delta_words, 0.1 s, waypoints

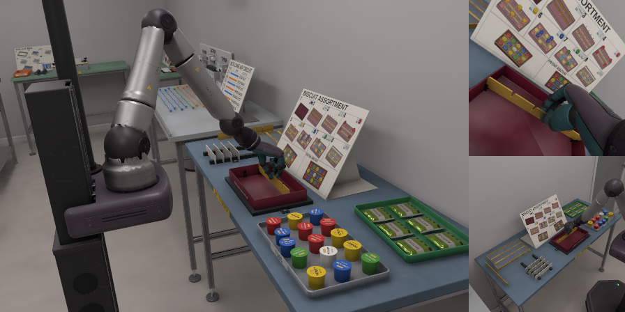R 86 557 1342, 8 100 0, 96 -7 27, 0, tips 15 40 124, 24 52 126, 5 53 125, -10 43 56, -22 42 51. Base. Camera 1460, -3 34 94, 100 7 0

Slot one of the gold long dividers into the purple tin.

R down 15 tipaway 0 open 1t501517493i497491497m500492496r500500500l501499501 B500500500
